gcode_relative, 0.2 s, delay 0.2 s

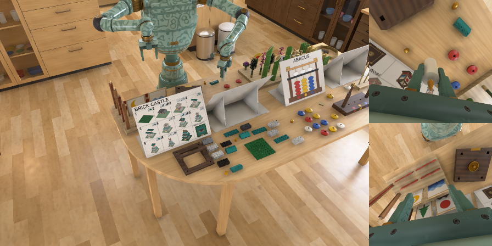R 404 -210 332, 1 0 -100, -1 100 0, 75. L 472 263 168, 0 0 -100, -67 74 0, 29. Base. Camera 1932 -337 1209, -71 16 -69, 24 97 -2

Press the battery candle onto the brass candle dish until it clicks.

T2 G91 G1 X-8.4 Y-46.5 Z-4.1 A0.0 B0.0 C0.0 S18.8
